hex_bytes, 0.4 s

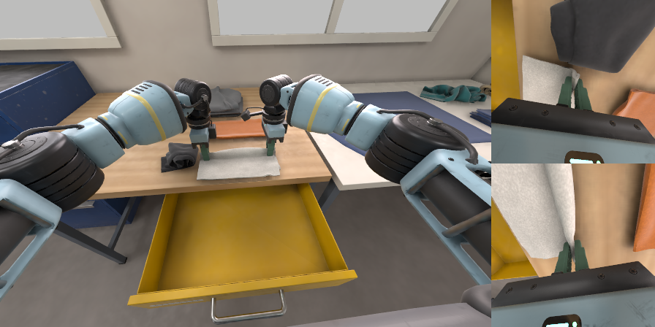R 85 388 440, 1 100 -6, -12 6 99, 8. L -136 387 416, 0 100 -6, -11 6 99, 8. Base. Head -6 46. Camera 1210, 0 72 70, 100 0 0

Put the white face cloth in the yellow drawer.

7F175C5ED79F7EB80CF217F17435E97B2804803F27800800800800800
